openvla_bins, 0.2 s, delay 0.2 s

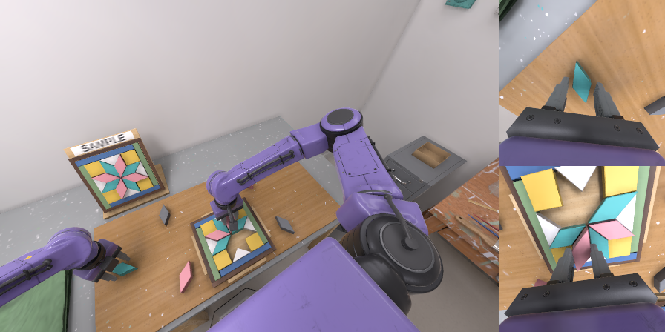R -72 188 675, 0 64 77, -87 37 -31, 33. L -419 323 595, 0 64 77, 31 -73 61, 48. Base. Camera 719, 0 -64 -77

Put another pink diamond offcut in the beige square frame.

128 129 130 128 128 128 64 129 129 129 128 128 128 131 128 128 128
